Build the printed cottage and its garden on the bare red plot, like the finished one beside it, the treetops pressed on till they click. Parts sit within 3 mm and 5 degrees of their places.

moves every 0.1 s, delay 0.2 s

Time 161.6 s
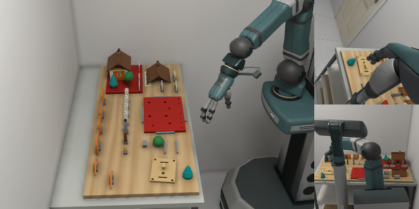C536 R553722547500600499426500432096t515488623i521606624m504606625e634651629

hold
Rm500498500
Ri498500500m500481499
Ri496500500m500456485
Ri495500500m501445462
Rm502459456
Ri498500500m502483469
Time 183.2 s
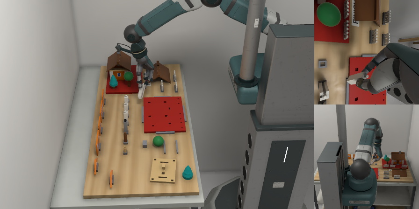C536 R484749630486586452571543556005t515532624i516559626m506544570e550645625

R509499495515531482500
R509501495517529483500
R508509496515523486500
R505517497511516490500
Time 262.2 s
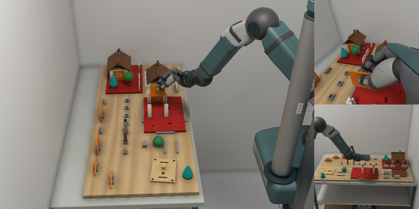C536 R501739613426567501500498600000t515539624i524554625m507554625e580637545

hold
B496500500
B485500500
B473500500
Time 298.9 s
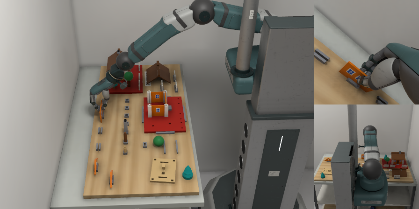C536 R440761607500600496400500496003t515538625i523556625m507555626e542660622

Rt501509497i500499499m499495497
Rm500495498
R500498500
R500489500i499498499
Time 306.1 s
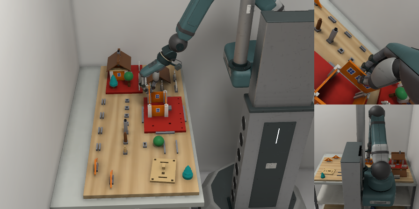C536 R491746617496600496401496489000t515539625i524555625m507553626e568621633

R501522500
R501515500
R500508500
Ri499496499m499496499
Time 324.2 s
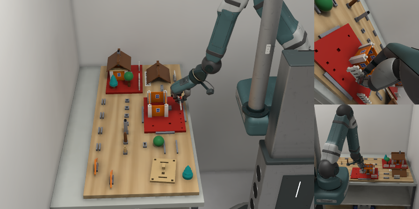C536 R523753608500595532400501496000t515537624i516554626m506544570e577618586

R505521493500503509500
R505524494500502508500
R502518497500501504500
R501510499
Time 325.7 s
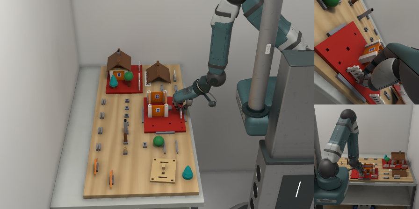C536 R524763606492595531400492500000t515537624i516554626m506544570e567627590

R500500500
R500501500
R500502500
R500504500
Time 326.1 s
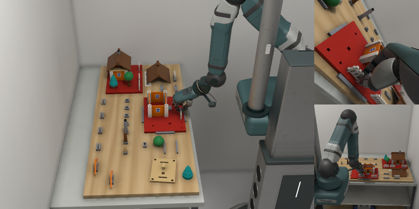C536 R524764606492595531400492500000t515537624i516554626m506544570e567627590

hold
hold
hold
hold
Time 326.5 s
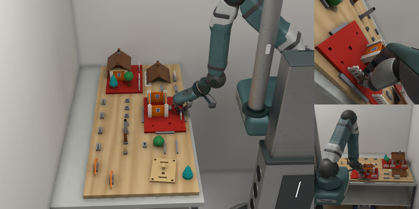C536 R524765606492595531400492500000t515537624i516554626m506544570e566629590

hold
Rt500502500i500498500
Rt499500500i500499500
Rt500498500i500502500
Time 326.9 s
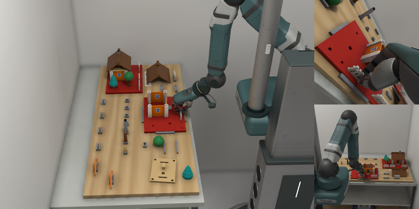C536 R524765606492595531400492500000t515537624i516554626m506544570e566629590

Rt500496500i499504499
Rt501494500i499510499m500500501
Rm500500502
Rt500498500i499505500m500500502
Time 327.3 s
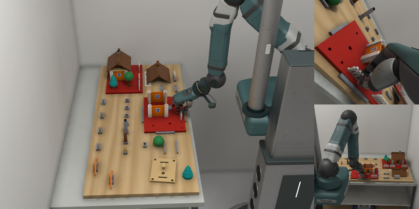C536 R524765606492595531400492500000t515535624i516555626m506544570e566629590

Rt500501500i500501500m500500502
R500492500m500500502
R500478500
R499473508502499497500
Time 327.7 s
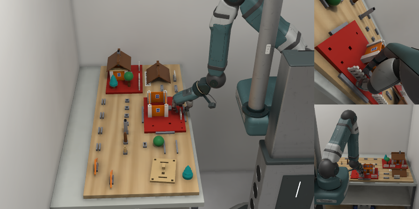C536 R524765606492595531400492500007t515531625i515562625m507544572e566629590

R496482522505497493500
R495493526505497492500
R497498517503498495500
hold
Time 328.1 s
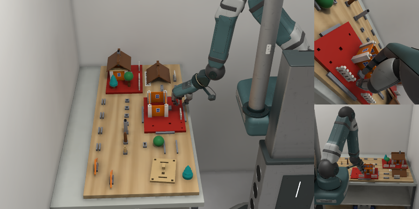C536 R523757610495594534400496498006t515532625i516562625m507544574e573621589

hold
hold
B503500500
B511500500
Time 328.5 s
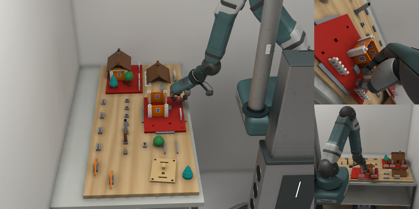C536 R523756614499593536400500496006t515532625i516562625m507544574e574621590

B524500501
B538500501
B549500501
B558500501
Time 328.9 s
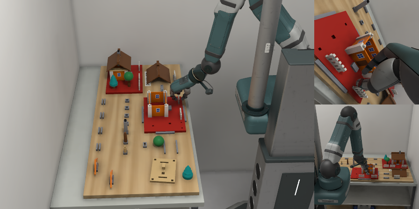C536 R523756618499593536400500496006t515532625i516562625m507544574e574621594

B563500502
B567500502
B568500502
B566500502
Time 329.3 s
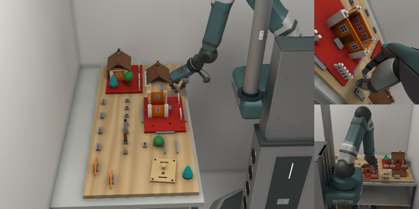C536 R522756640499593536400500496006t515532625i516562625m507544574e573621617

B561500502
B554500501
B544500501
B532500501
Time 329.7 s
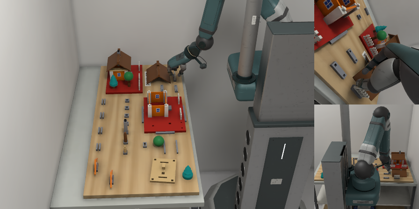C536 R520756667499593536400500495006t515532625i516562625m507544574e572621643

B519500501
hold
hold
hold
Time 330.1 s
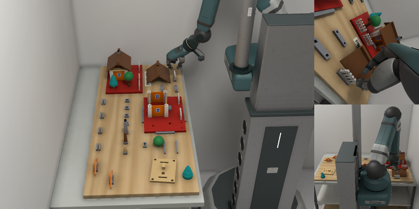C536 R520756681498593536400500495006t515532625i516562625m507544574e572621657

hold
hold
R500500503500501500500
R500502506
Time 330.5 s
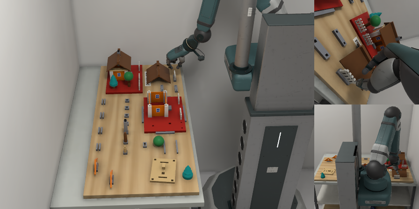C536 R520756681498593536400500495006t515532625i516562625m507544574e572621657

R500512506500501500500
R500522503
R500523500
R500516500
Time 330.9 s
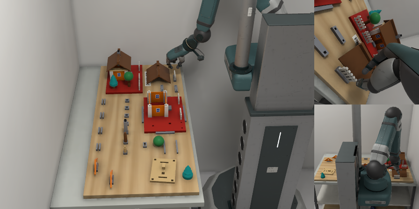C536 R520758682499593536400500496006t515532625i516562625m507544574e570622659

R501507500
R501502500
hold
hold
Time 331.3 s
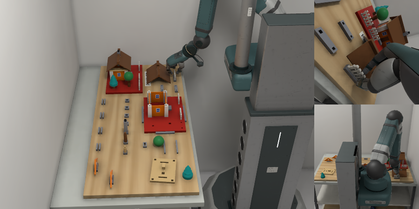C536 R520765683499593536400500496006t515532625i516562625m507544574e565628661

hold
hold
R500500499
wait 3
Rt500505500i500496500
hold
Rt500505500i500496500
Rt500505500i501496500
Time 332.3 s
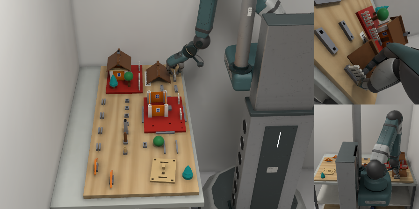C536 R520765682499593536400500496002t515534625i516560625m507544574e565628661

Rt500505500i501496500
Rt500505500i501496500
Rt500503499i500497499
Rt500503498m500500498
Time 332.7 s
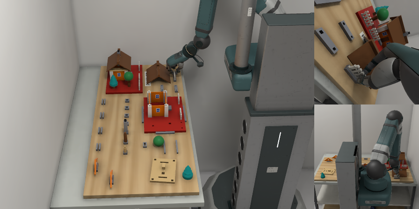C536 R520765682499593536400500496000t515539625i516557626m507544574e565628661

R500495500m500500497
R500485500m500500497
R501476498m500500498
R503471495499500500500
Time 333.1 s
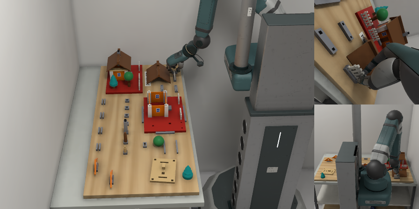C536 R520764682499593536400500496000t515539624i516556625m507544572e566628661

R503476495
R502487497
R501497499
hold
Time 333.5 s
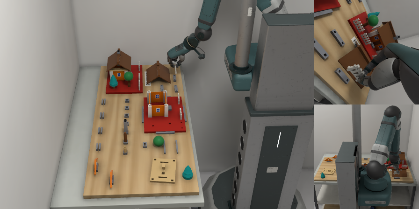C536 R521754681499594535400500496000t515539624i516556625m507544570e573619657

hold
B497500501
B490500500
B479500500
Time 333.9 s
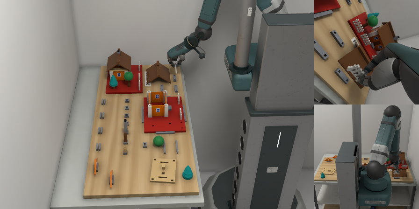C536 R521753680499594535400500496000t515539624i516556625m507544570e574619656

B468500499
B457500499
B448500499
B441500499
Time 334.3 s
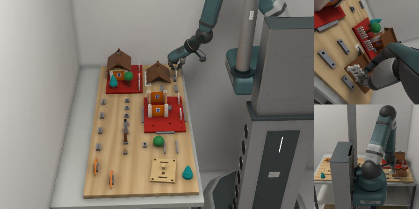C536 R521754671499594535400500496000t515539624i516556625m507544570e574619649

B435500499
B431500499
B428500499
B428500499
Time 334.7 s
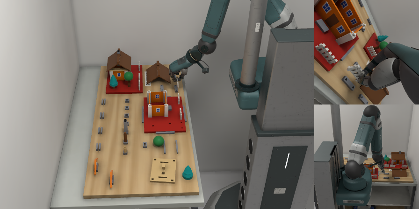C536 R522754650499594535400500496000t515539624i516556625m507544570e575619626

B430500499
B434500499
R500500501 B439500499
B446500500
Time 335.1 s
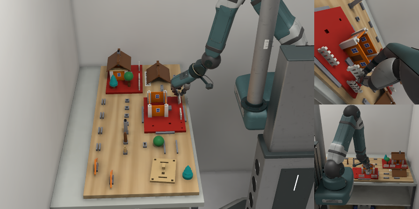C536 R523753618499594535400500496000t515539624i516556625m507544570e576619597

B455500500
B465500500
B476500499
B487500500
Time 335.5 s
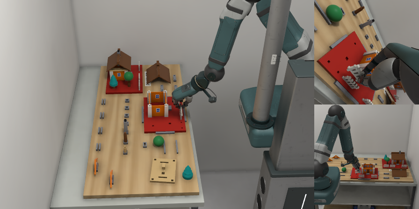C536 R524753599499593536400500497000t515539624i516556625m507544570e577619575

hold
hold
hold
hold
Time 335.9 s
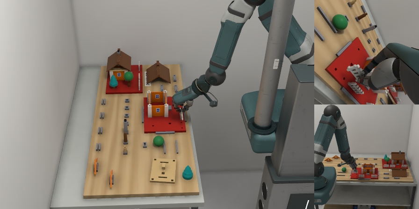C536 R524753592499594535400500497000t515539624i516556625m507544570e578619568

R500501499500500501500
R502509497502500505500
R504517494503499509500
R504521493503499508500
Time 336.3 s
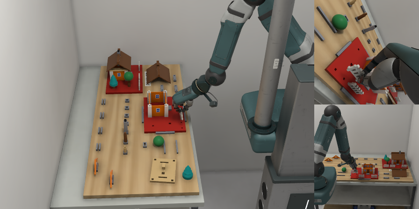C536 R524754592498593536400499497000t515539624i516556625m507544570e577619568

R502518496502500505500
R501511499
R501504500500500501500
hold
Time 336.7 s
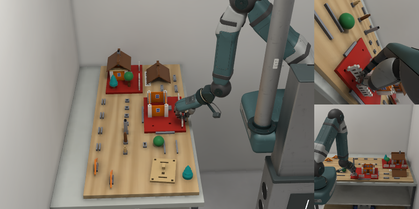C536 R525761590489592539401490496000t515539624i516556625m507544570e569626571

hold
R500500500
hold
hold
hold
R500500501
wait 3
R500501500
R500502500499501500500
R500503500
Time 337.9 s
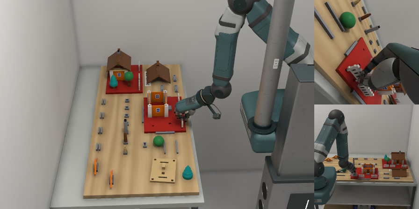C536 R525762591489591539401490496000t515539624i516556625m507544570e568628571

R500503500
R500503500
R500502500
R501502500
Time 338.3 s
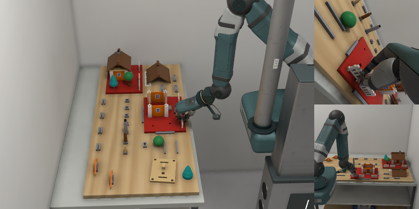C536 R525763591489592538401490497000t515539624i516556625m507544570e568628571

hold
hold
R500500500t502502500m500500499
hold
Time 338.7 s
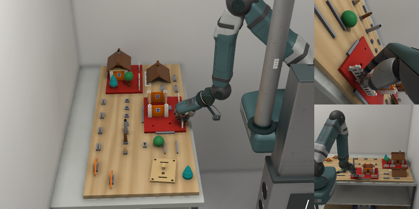C536 R525764591489592538401489497000t514539624i516556625m507544570e567629572

R500503500
R500506500
R500505500
hold
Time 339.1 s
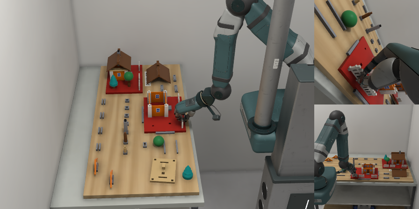C536 R525764591489592538401490497000t515539625i516556625m507544570e567629572

hold
hold
Rt500501500i500499500
Rt500499500i500501500
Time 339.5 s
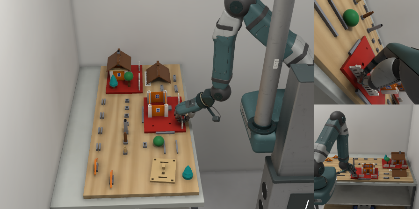C536 R525765591489592538401489497000t515539625i516556625m507544570e566631572

Rt500497500i500503500
Rt500495500i499505500
Rt500490500i499509500m500500502
Rt500492500i499506500
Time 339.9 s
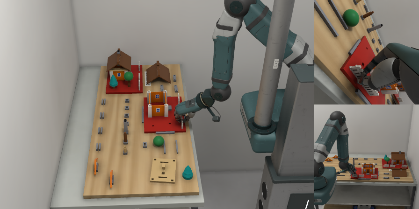C536 R525765591489592538401490497000t515538625i516557626m507544570e566631572

Rm500499503
Ri500501500m500500502
Rm500500502
R500498500
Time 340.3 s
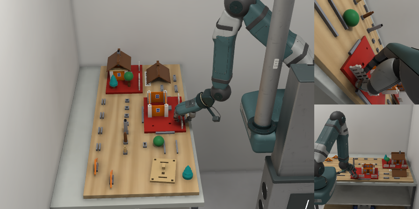C536 R525765591489592538401490497010t515529625i515565625m507544572e566631572

R500485500
R499472497499500500500
R495470482495500500500
R489479464490500501500
